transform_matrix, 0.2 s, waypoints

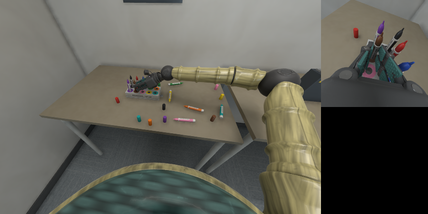R 710 252 85, 0 87 -50, 100 -1 -1, 17. Base. Camera 130 11 518, 68 10 -72, 14 -99 0
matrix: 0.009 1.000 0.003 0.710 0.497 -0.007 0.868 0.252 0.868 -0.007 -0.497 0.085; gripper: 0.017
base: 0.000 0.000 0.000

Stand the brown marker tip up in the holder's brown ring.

matrix: 0.010 1.000 0.002 0.710 0.497 -0.007 0.868 0.251 0.868 -0.007 -0.497 0.086; gripper: 0.030
